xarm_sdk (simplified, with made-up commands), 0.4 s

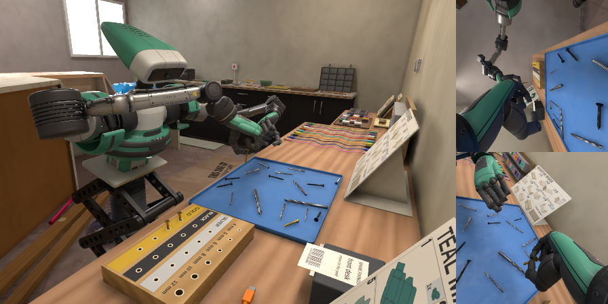R 545 -40 159, 4 11 -99, 76 64 10, 0, tips 17 36 106, 19 52 108, 7 43 68, -10 41 61, -21 40 55. L 548 150 141, 64 -47 -60, 50 86 -14, 12, tips 18 -28 107, 17 -66 108, 6 -43 74, -10 -40 66, -21 -39 59. Base. Camera 862 -737 426, -46 83 -32, 87 49 4
right.set_servo_cartesian([545.2, -40.2, 159.4, 174.3, -3.5, 130.3])
right.set_gripper_position(0)
right.move_thumb(17.3, 35.6, 106.0)
right.move_index(18.9, 52.3, 108.4)
right.move_middle(6.8, 43.5, 68.3)
right.move_ring(-9.9, 41.4, 60.6)
right.move_little(-21.3, 40.3, 54.8)
left.set_servo_cartesian([547.9, 149.6, 140.8, -166.6, 51.7, 160.5])
left.set_gripper_position(106)
left.move_thumb(17.6, -27.8, 106.7)
left.move_index(17.5, -66.1, 107.9)
left.move_middle(5.8, -43.4, 73.6)
left.move_ring(-10.0, -40.1, 65.8)
left.move_little(-21.4, -38.8, 59.3)
base.move(0.0, 0.0, 0.0)

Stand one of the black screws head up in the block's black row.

right.set_servo_cartesian([527.7, -176.2, 139.0, 175.4, 0.0, 113.1])
right.move_thumb(17.5, 38.6, 104.7)
right.move_index(19.9, 48.3, 105.4)
right.move_middle(6.8, 43.7, 66.0)
right.move_ring(-9.9, 41.4, 59.6)
right.move_little(-21.3, 40.3, 53.8)
left.set_servo_cartesian([564.5, 163.5, 107.3, -166.7, 32.1, 165.9])
left.move_index(17.4, -65.8, 107.8)
left.move_middle(5.7, -43.2, 73.1)
left.move_ring(-10.1, -40.0, 65.8)
left.move_little(-20.7, -38.9, 58.5)
base.move(-0.1, 0.1, 0.0)
